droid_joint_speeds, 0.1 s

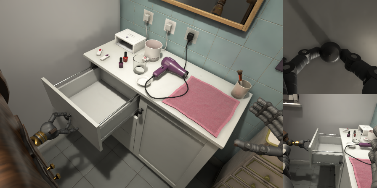R joints 43 22 67 114 -107 15, 609 -204 1125, -15 99 1, 98 15 14, 126, tips 0 -75 145, 23 74 147, 0 74 147, -23 74 147. L joints -42 23 89 -126 -37 17, 318 466 687, 93 32 -17, -8 64 77, 26, tips 0 23 144, 23 -80 144, 0 -21 147, -23 -80 144. Torso joints 734. Camera 174 -181 1503, 52 47 -72, 73 -68 9

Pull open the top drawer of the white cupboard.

[0.00, 0.00, -0.01, 0.00, 0.00, 0.00, 0.00, 0.000, 0.000, 0.000, 0.000, 0.000, 0.000, 0.000, 0.000, 0.000, 0.000, 0.000, 0.000, -0.14, -0.02, 0.02, -0.08, -0.11, 0.08, 0.91, 0.000, 0.000, 0.000, 0.000, 0.000, 0.000, 0.000, 0.000, 0.000, 0.000, 0.000, 0.000, 0.000]
